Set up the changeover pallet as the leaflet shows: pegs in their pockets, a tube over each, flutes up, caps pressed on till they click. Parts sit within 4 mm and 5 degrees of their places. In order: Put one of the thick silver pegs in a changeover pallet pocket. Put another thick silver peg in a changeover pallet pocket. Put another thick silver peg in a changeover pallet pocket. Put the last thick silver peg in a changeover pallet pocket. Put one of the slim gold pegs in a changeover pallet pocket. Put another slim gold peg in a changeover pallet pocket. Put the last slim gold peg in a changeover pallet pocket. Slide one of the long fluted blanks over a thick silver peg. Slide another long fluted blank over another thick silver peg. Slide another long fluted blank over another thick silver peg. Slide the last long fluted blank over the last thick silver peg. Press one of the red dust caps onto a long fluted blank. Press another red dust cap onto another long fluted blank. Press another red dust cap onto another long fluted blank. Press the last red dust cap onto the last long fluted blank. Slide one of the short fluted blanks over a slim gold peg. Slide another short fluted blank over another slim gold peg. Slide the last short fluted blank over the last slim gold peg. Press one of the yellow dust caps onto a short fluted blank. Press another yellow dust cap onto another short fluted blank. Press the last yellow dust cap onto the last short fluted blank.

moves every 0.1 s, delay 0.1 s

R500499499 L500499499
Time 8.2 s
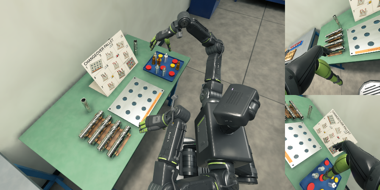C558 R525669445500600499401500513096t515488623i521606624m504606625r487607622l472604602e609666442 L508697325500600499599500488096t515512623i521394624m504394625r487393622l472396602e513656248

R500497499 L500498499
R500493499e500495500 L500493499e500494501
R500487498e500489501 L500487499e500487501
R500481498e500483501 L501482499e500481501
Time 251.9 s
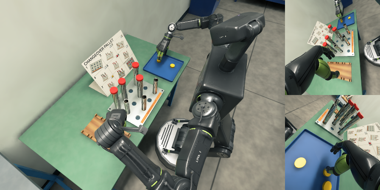C558 R534723489498600498433498426053t515513624i524581625m507581625r490540566l478539560e620657498 L474664312500600500502500400051t515486624i524420625m506420625r490460566l478461559e524649250

R494520523502513499500
R496520515501508499500
R499512507501504500500
hold
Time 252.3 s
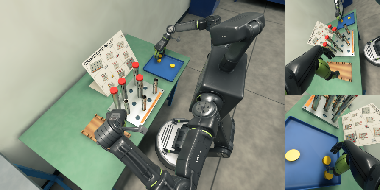C558 R532732498501600500422500438053t515513624i524581625m507581625r490540566l478539560e617660498 L474664312500600500502500400051t515486624i524420625m506420625r490460566l478461559e524649250

R501499499
hold
hold
hold
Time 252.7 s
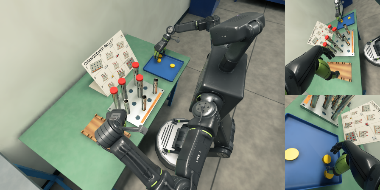C558 R532732498500600500421500438053t515513624i524581625m507581625r490540566l478539560e617660498 L474664312500600500502500400051t515486624i524420625m506420625r490460566l478461559e524649250

hold
R500498499
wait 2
R501499499
hold
R500504499t500506500i500495500m500495500
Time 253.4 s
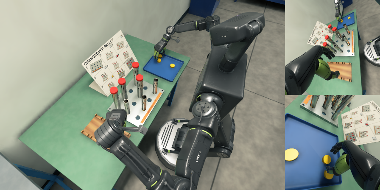C558 R531732497500600500421500438053t515513624i524581625m507581625r490540566l478539560e617660498 L474664312500600500502500400051t515486624i524420625m506420625r490460566l478461559e524649250

R499513498
R499519497i500495500m500495500
R500519498t500504500i500495500m500495500
R500513499t500503500i500495500m500495500
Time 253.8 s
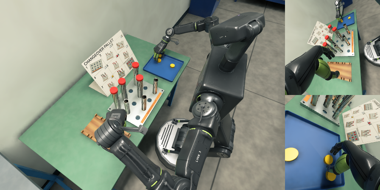C558 R531738497500600500421500438042t515518624i524576625m507576625r490540566l478539560e615662498 L474664312500600500502500400051t515486624i524420625m506420625r490460566l478461559e524649250

R501505499t500503500i500495500m500495500
R501500500500500500500t500503500i500495500m500495500
R501499500t500503500i500495500m500495500
Rt500499500i500495500m500499500
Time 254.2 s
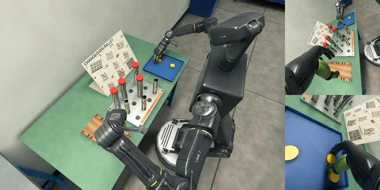C558 R531741497500600500421500438034t515521624i524570625m507570625r490540566l478539560e614663498 L474664312500600500502500400051t515486624i524420625m506420625r490460566l478461559e524649250

Rt501505499i500498499m500498499
Rt502517496i499494498m499493497r500501498l501500498
Rt503529492i498489497m499488495r500500497
Rt503530491i498487496m499487495l501500497
